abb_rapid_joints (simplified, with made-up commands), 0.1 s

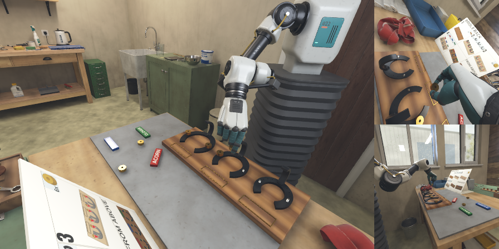R joints 13 34 104 27 -79 14, 498 -403 139, 0 1 -100, 99 -12 0, 8, tips 15 31 124, 15 64 125, 6 45 63, -10 42 56, -22 42 51. Torso joints 442. Base. Camera 928 -525 447, -87 -3 -50, -7 100 5
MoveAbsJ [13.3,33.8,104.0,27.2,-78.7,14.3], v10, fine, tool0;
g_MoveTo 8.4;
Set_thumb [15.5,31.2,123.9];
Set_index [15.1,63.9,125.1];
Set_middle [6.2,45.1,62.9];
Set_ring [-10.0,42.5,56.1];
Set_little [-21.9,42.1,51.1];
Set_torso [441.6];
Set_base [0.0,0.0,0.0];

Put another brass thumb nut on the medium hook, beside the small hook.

MoveAbsJ [11.5,29.1,104.4,22.9,-77.8,13.2], v200, fine, tool0;
g_MoveTo 0.0;
Set_thumb [16.4,46.0,119.1];
Set_index [17.7,47.9,120.0];
Set_middle [6.1,45.2,62.9];
Set_ring [-10.4,42.0,56.6];
Set_little [-21.5,42.1,51.3];
